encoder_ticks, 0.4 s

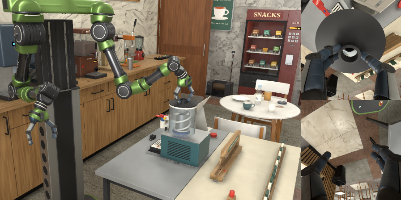R joints -3 -36 143 -41 -98 -91, 264 -287 1031, 18 0 -98, 3 100 1, 100, tips 0 -59 145, 12 58 147, -12 58 146. L joints 30 17 111 -18 -91 -157, 492 501 1129, 2 1 -100, 50 87 2, 43, tips 0 29 143, 12 -31 145, -12 -31 146. Torso joints 773. Base. Camera 1527 -826 1623, -68 68 -29, 70 71 3
2015,1641,3670,1584,934,1016,100,0,-59,145,12,58,147,-12,58,146,2394,2236,3316,1839,1017,267,43,0,29,143,12,-31,145,-12,-31,146,773,0,0,2048

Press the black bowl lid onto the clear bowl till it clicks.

2014,1643,3672,1583,930,1013,100,0,-59,145,12,58,147,-12,58,146,2396,2241,3314,1843,1008,265,28,0,5,136,12,-9,140,-12,-8,140,772,0,0,2048
